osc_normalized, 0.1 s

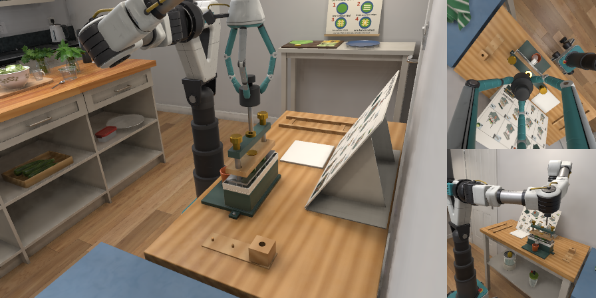R 444 -445 306, 1 -1 -100, -27 96 -1, 43, tips 0 -27 198, 24 14 199, -25 15 199. Base. Camera 786 -1133 539, -47 76 -44, 87 49 -8

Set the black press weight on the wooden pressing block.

[-0.007, 0.012, -0.014, 0.000, 0.000, 0.000, 0.68, 0.000, 0.000, 0.000, 0.000, 0.000, 0.000, 0.000, 0.000, 0.000, 0.000, 0.000, 0.000]
